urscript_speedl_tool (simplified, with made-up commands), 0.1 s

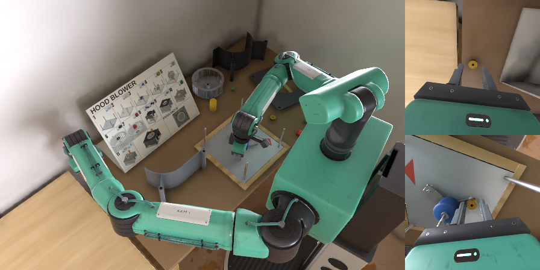R 145 1240 786, 0 100 0, -31 0 -95, 33. L -417 1227 697, 0 100 0, 78 0 63, 44. Base. Camera 1277, 0 81 58, 100 0 0

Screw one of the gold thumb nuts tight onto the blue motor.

right: speedl(in_tool([0.005, 0.004, 0.001, -0.01, 0.01, -2.01]), a=5)
right: rq_move(178)
left: speedl(in_tool([0.000, 0.000, 0.000, 0.00, 0.00, 0.00]), a=5)
left: rq_move(154)
set_base([0.000, 0.000, 0.00])
